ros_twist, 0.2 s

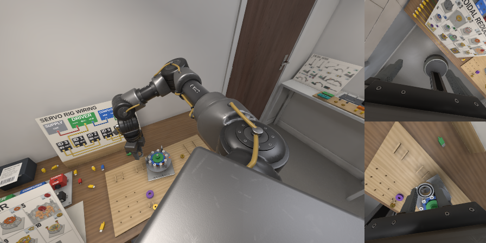R 501 -341 143, 1 0 -100, 44 -90 0, 40. L 521 360 444, 0 0 -100, 0 -100 0, 110. Base. Head -60 42. Camera 92 -73 753, 37 -64 -67, -87 -50 0

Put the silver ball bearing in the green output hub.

right_twist: {linear: {x: -0.179, y: -0.113, z: 0.028}, angular: {x: 0.00, y: 0.00, z: 0.00}}
right_gripper: {position: 0.033}
left_twist: {linear: {x: 0.000, y: 0.000, z: 0.000}, angular: {x: 0.00, y: 0.00, z: 0.00}}
left_gripper: {position: 0.110}
cmd_vel: {linear: {x: 0.000, y: 0.000}, angular: {z: 0.00}}
head: {pan: 0.00, tilt: 0.00}
